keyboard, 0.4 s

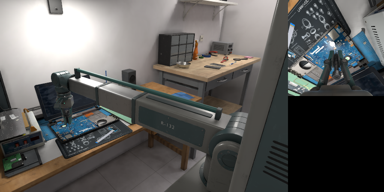R -395 491 844, 1 100 -4, -100 0 -8, 10. Base. Camera 576, 0 38 92, 100 -1 0

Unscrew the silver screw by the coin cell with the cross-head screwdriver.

> d2 s1 q21 x9
